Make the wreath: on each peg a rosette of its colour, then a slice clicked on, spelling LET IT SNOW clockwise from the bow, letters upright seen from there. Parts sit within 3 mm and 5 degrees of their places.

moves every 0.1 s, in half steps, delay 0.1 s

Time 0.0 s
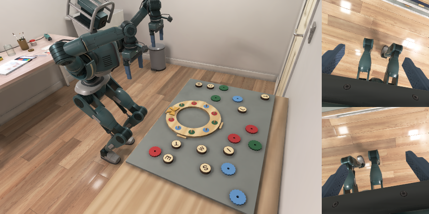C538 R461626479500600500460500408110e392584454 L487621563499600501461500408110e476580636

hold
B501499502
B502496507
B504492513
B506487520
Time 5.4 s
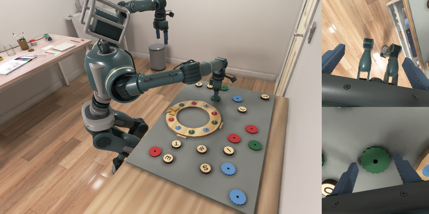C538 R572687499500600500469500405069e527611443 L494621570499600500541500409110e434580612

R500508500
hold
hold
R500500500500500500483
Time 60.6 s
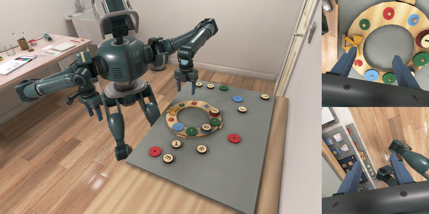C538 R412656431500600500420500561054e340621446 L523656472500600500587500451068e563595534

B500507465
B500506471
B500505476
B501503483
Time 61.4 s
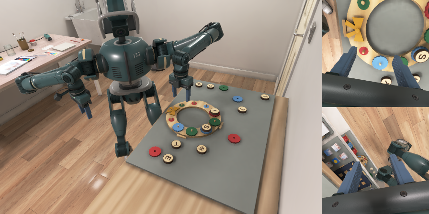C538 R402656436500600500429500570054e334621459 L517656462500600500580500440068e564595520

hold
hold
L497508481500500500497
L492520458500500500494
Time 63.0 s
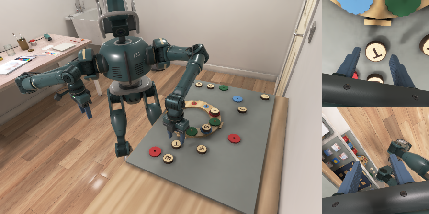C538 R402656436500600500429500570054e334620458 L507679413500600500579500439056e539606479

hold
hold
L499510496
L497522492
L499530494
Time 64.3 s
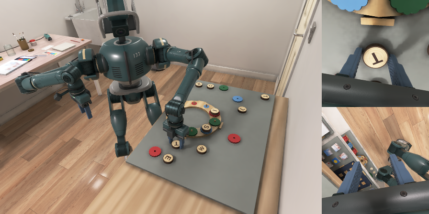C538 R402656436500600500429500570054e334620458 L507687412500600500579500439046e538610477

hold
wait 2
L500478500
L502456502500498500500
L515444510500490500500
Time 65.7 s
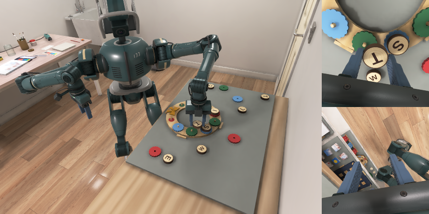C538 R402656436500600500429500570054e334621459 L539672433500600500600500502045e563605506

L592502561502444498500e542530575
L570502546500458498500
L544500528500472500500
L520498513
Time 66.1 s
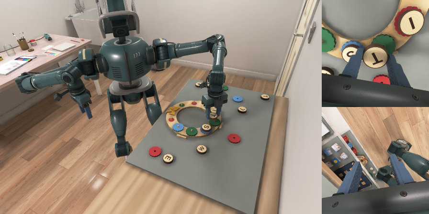C538 R402656436500600500429500570054e334621458 L556672444500600500592500538045e570610519

hold
L500500500500500498500
hold
hold
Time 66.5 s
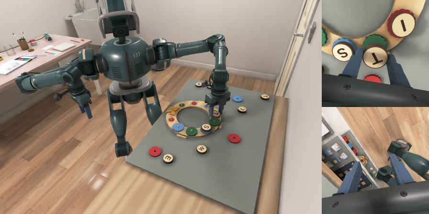C538 R402656436500600500429500570054e334621458 L558672445500600500591500542045e570610519

hold
hold
L500514500
L500528498
L500532500
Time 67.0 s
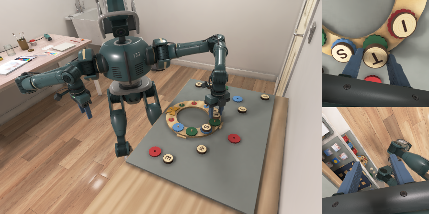C538 R402656436500600500429500570054e334621458 L558675445500600500591500541045e570611519

L500528500
L500524500
L500524500
L500522500
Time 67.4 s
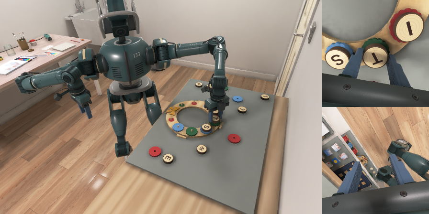C538 R402656436500600500429500570054e334621458 L558681445500600500591500542045e570613518

L500520500
hold
hold
L500502502e502510500
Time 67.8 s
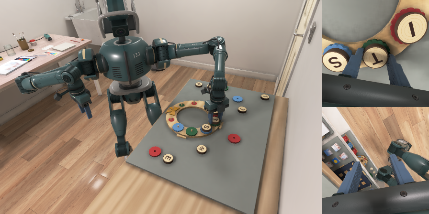C538 R402656436500600500429500570054e334621458 L558682445501600500591500542045e570613518

L500494502e503510505
L500492502e502506502
L500492500
hold
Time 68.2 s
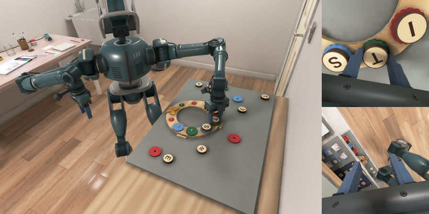C538 R402656436500600500429500570054e334621458 L558681445501600500591499542045e571615518

hold
hold
L500498500500498502490
L500500500500498502510
L500502500500500500509
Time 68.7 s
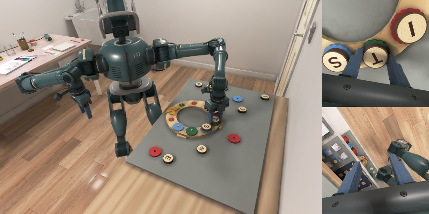C538 R402656436500600500429500570054e334621458 L558681445500600500591500542050e571615518

hold
hold
L500496500
L500478500
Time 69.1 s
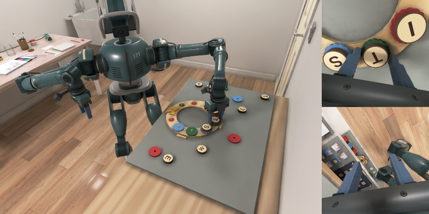C538 R402656436500600500429500570054e334621458 L558681445500600500591500542054e571615518

L500462498500500500506
L508466487
L521478469500500500512
L538490443500502500500
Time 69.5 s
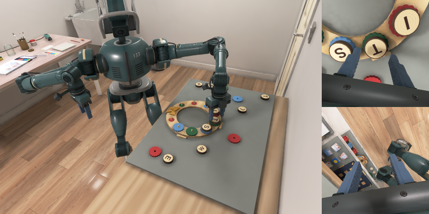C538 R402656436500600500429500570054e334621458 L560674441500600500591500542054e569613516

L553500423500504500515
L556508415500504500500
L556514417500504500500
L545520436
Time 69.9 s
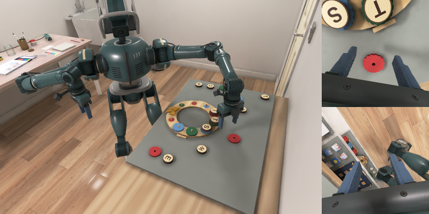C538 R402656436500600500429500570054e334621458 L572675424500600500592500539069e561615498

L530524456500502498500
L517516476
hold
hold
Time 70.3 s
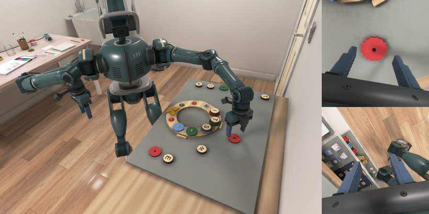C538 R402656436500600500429500570054e334621458 L576678418500600500592500538069e555619490

hold
L498514498
L497526495
L497534495
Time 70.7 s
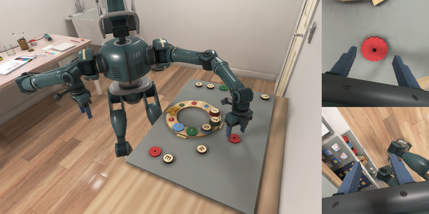C538 R402656436500600500429500570054e334621458 L575681417500600500592500538069e555620490

L498532498
L500526500
L500516500
L500508500
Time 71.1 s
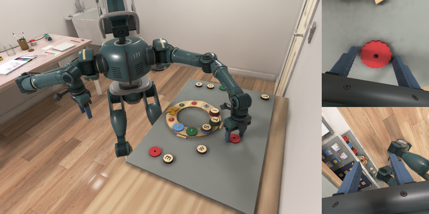C538 R402656436500600500429500570054e334621458 L575686417500600500592500539069e555623489

hold
hold
L500500500500500500483
hold
hold
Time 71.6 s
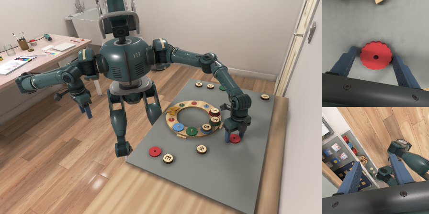C538 R402656436500600500429500570054e334621458 L575687417500600500592500539063e555623489

hold
hold
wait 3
L500478500
L497456504
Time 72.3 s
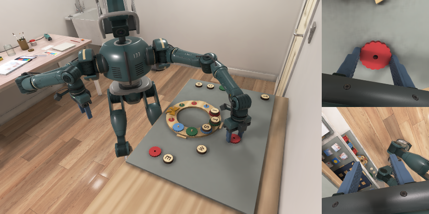C538 R402656436500600500429500570054e334621458 L575686417500600500592500539056e555622489

L490444517
L481444534500502502500e530458547
L468456558500504502500e543456571
L457472579500504500500
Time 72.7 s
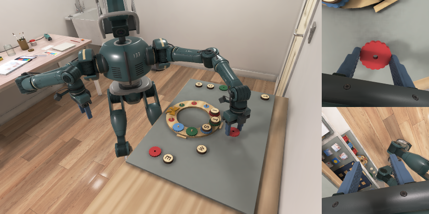C538 R402656436500600500429500570054e334621458 L572675422500600500593500538056e561614499

L446486595500504500500
L439494606502506502500
L435500616502506502500
L433500618502506502500
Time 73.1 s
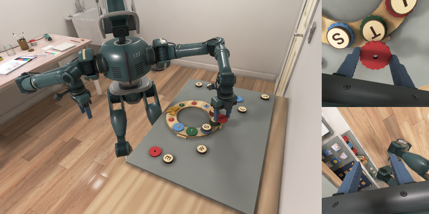C538 R402656436500600500429500570054e334621458 L560672444500600500594500534056e571613522

L433500618
L435500618502504500500
L435500614502506500500
L438500610502506500500
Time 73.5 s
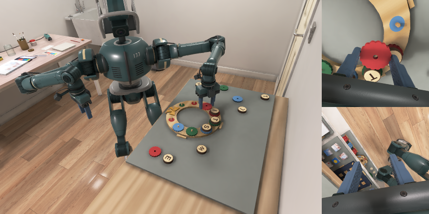C538 R402656436500600500429500570054e334621458 L546672469500600500595500530056e575621542

L449500592502504500500
L465500562
L483502534502502502500
L494502513
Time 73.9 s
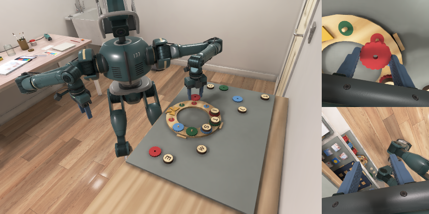C538 R402656436500600500429500570054e334621458 L537672487501600500596500528056e574627552

hold
hold
hold
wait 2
L504512503
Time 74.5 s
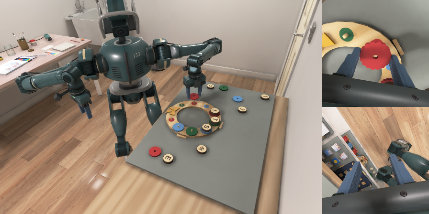C538 R402656436500600500429500570054e334621458 L536672487500600500596500527056e574627552

L505526507500498500500
L503534505
L500532502
L500528500
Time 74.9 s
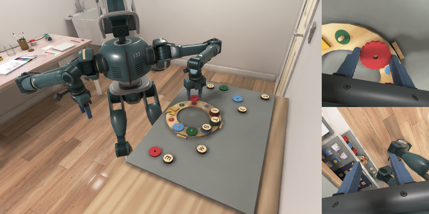C538 R402656436500600500429500570054e334621458 L537678488500600500596500528056e574629554

L500524500
L500522500
L500520500
hold
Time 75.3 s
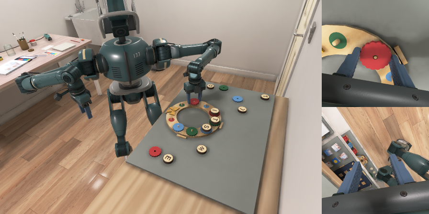C538 R402656436500600500429500570054e334621458 L537683488500600500596500528056e574629554

hold
L500500500
hold
L500500500500500500510
L500500500500500500508
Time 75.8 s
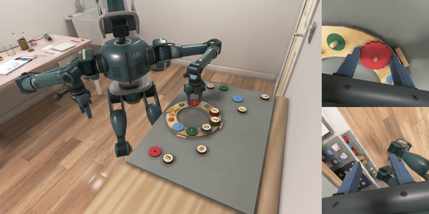C538 R402656436500600500429500570054e334621458 L537684488500600500596500528057e574629554

hold
hold
L500496500
L500478500
L504460501
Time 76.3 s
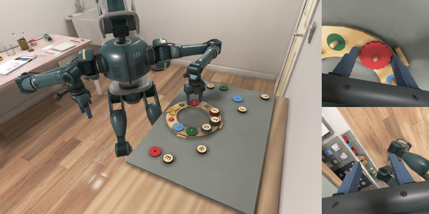C538 R402656436500600500429500570054e334621458 L537683488500600500596500528064e574629554

L518454503
L542458506500502500503
Re500500498 L577476511e491530537
L607492513500502498500e487540547
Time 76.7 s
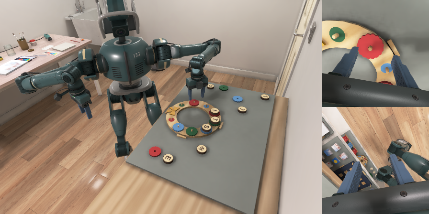C538 R402656436500600500429500570054e334621458 L543674489500600500596500527067e573632559

L623500517502504498500e486538538
L633502519502504498500
L635502519
L635504519502504498500
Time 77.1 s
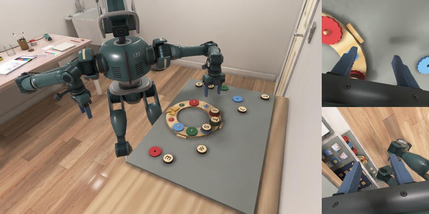C538 R402656436500600500429500570054e334621458 L570674492499600500597501525067e571638566

L629510518
L619516515500504498500e503496492
L593520513e503498490
L559522508500502498500e503496492
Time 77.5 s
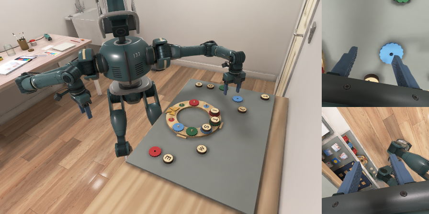C538 R402656436500600500429500570054e334621458 L596676495499600500597501522067e571637564

L530514502
hold
hold
hold
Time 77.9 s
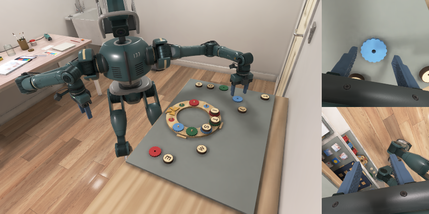C538 R402656436500600500429500570054e334621458 L602678496500600500598500522067e571636564

L499512494
L500526488
L501532492
L500534498
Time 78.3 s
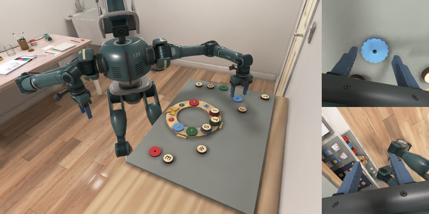C538 R402656436500600500429500570054e334621458 L602682494500600500598500522067e572635563

L500526500
L500516500
L500508500
hold
